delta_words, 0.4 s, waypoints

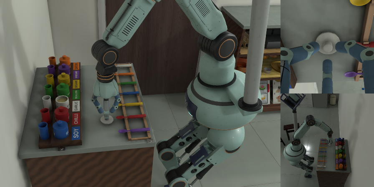R -101 729 916, -1 100 0, 92 1 -40, 31, tips 0 -23 147, 21 12 147, -20 12 147. Base. Camera 776, 2 57 82, 100 -4 0

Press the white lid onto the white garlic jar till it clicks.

R down 2 tipaway 0 open 1t500500500i500500500m500500500 B500500500
